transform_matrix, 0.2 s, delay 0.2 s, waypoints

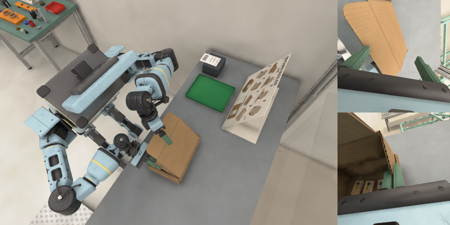R 571 -92 935, 94 10 -34, 10 -99 -3, 2. L 543 7 1085, 37 5 -93, 82 -48 30, 108. Base. Camera 814 -254 1864, -34 39 -86, 82 56 -7
right matrix: 0.341 0.096 0.935 0.571 0.008 -0.995 0.100 -0.092 0.940 -0.027 -0.340 0.935; gripper: 0.002
left matrix: 0.430 0.823 0.370 0.543 0.876 -0.480 0.050 0.007 0.219 0.303 -0.928 1.085; gripper: 0.108
base: 0.000 0.000 0.000

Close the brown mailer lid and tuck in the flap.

right matrix: 0.351 0.095 0.931 0.571 0.004 -0.995 0.100 -0.092 0.936 -0.031 -0.350 0.935; gripper: 0.000
left matrix: 0.402 0.784 0.473 0.533 0.873 -0.484 0.062 0.006 0.278 0.388 -0.879 1.072
